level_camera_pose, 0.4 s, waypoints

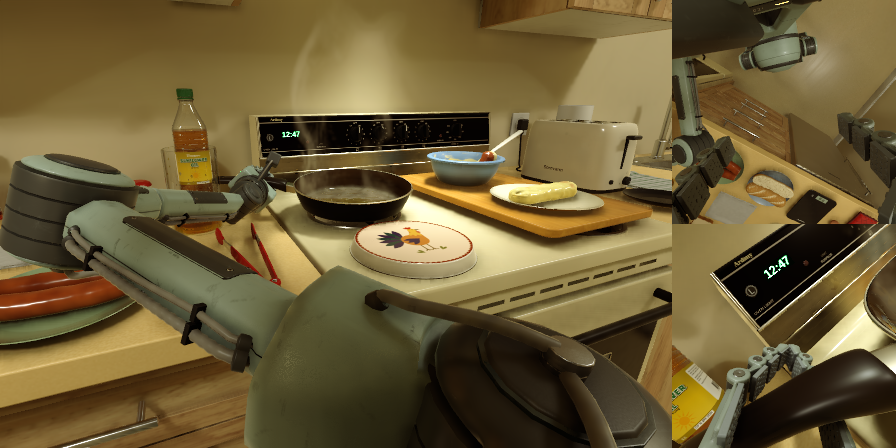R -170 180 863, 0 0 100, 66 75 -1, 29. L -244 -107 -2, 0 100 0, -38 0 -93, 116. Camera 253, 0 33 94, 100 0 0
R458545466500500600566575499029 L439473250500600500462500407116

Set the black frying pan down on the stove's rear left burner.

R457547465501506600569572495024 L439473249500600500462500407116
